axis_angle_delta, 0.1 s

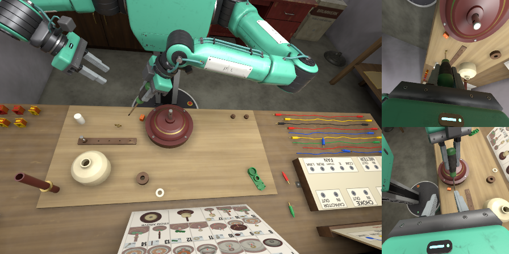R 413 -216 260, 0 67 -74, 100 1 1, 44. L 449 -88 217, 2 -49 -87, 97 22 -10, 29. Base. Camera 848 -26 694, -49 16 -86, 6 99 15

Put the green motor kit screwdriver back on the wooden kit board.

right position: 0.0 0.0 0.0
left position: -1.2 -0.4 -0.6; rotation: -0.22 0.53 0.82 22.6; gripper: 0.0
base: 0.0 0.0 0.0
